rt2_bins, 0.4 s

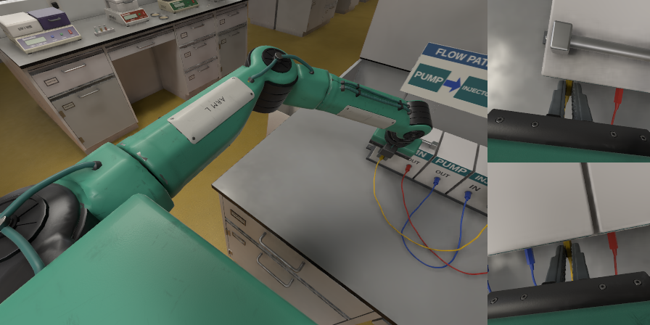R 740 -340 63, 42 -5 -91, -12 -99 0, 10. L 769 -48 63, 41 -3 -91, -9 -100 -1, 10. Base. Camera 112 45 573, 54 38 -75, 57 -82 0

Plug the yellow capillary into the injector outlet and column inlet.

0 123 128 127 130 132 129 190 123 128 128 128 132 128 190 130 128 128
